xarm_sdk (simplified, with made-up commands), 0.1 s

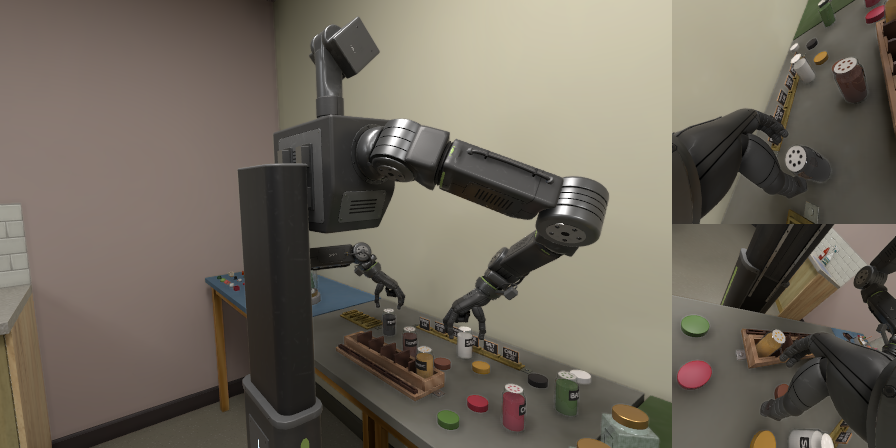R 326 -169 953, 1 0 -100, -67 74 0, 58, tips 13 4 105, 20 75 106, 5 74 105, -8 34 56, -18 33 51. L 383 183 924, 0 0 -100, -69 73 0, 58, tips 12 -4 104, 20 -74 105, 6 -74 105, -8 -34 55, -18 -32 51. Base. Camera -426 -726 1341, 55 83 -11, 83 -56 -3
right.set_servo_cartesian([325.6, -168.7, 952.9, -179.7, 0.6, -137.9])
right.set_gripper_position(609)
right.move_thumb(12.5, 4.1, 104.8)
right.move_index(19.7, 74.7, 105.8)
right.move_middle(5.5, 74.2, 105.4)
right.move_ring(-8.1, 33.7, 55.5)
right.move_little(-17.6, 32.6, 50.5)
left.set_servo_cartesian([383.0, 182.8, 923.6, 179.9, 0.2, -136.7])
left.set_gripper_position(608)
left.move_thumb(12.4, -4.1, 104.0)
left.move_index(19.7, -74.4, 105.3)
left.move_middle(5.5, -74.3, 105.0)
left.move_ring(-7.9, -34.2, 55.0)
left.move_little(-17.6, -32.5, 50.6)
base.move(0.0, 0.0, 0.0)

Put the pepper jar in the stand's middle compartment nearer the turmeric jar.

right.set_servo_cartesian([324.9, -169.4, 952.1, -179.6, 0.4, -137.3])
right.set_gripper_position(608)
right.move_thumb(12.5, 4.4, 104.8)
right.move_index(19.6, 74.9, 105.8)
right.move_middle(5.5, 74.3, 105.4)
right.move_ring(-8.1, 33.6, 55.6)
right.move_little(-17.4, 32.8, 50.3)
left.set_gripper_position(604)
left.move_thumb(12.6, -3.8, 104.0)
left.move_index(19.7, -74.6, 105.3)
left.move_middle(5.6, -74.4, 105.0)
left.move_ring(-7.9, -34.1, 55.1)
left.move_little(-17.1, -31.9, 50.2)
base.move(0.0, 0.1, 0.0)
